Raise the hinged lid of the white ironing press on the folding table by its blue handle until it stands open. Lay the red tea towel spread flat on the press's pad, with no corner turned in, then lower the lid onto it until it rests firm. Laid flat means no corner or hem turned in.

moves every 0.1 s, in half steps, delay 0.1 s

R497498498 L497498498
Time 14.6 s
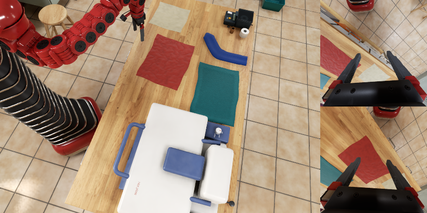C565 R478738476500600500451500587080e445669439 L436736550500600500451500587080e387668541

hold
Re504512508
Re503522509
R497498501e502530511 Le503500502
R501500496500500500480e502524508 Le503500502
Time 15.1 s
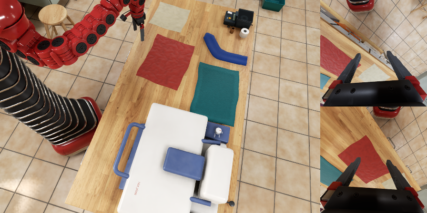C565 R478738476500600500451500587080e445671439 L436736550500600500451500587080e387668541

R511506483499498497500e505510496 Le503500502
R524514463496494495500e509500482 Le503500502
R546526434494490491500
R563536412493488488500
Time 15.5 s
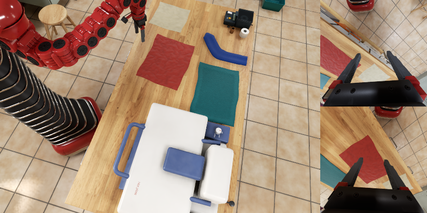C565 R480739473501600499449502586060e445673438 L436736550500600500451500587080e387668541

R572542394492488487500
R575542389491486485500
R573538385491486485500
R571536384489486483500e512532441 Le503500502
